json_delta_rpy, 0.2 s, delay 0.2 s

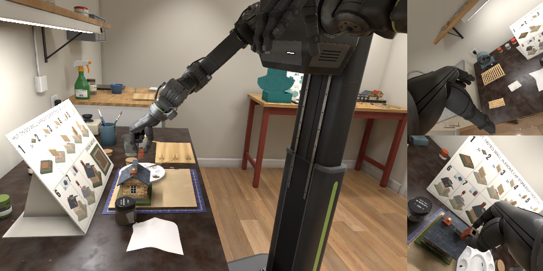R 519 -85 164, 0 0 -100, 97 -25 0, 6, tips 12 25 104, 13 50 105, 5 37 59, -8 34 52, -18 33 47. L 399 375 486, 0 0 -100, -100 0 0, 81, tips 13 10 103, 18 -89 104, 3 -90 105, -11 -90 102, -24 -88 86. Base. Camera 667 704 478, -39 -87 -31, -92 39 7

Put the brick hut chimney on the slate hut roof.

{"right": {"position": {"x": 1.0, "y": 2.6, "z": -5.8}, "rotation": {"roll": 0.1, "pitch": 0.3, "yaw": 0.2}, "grip": 0.00}, "left": {"position": {"x": -0.3, "y": 0.0, "z": 0.1}}}
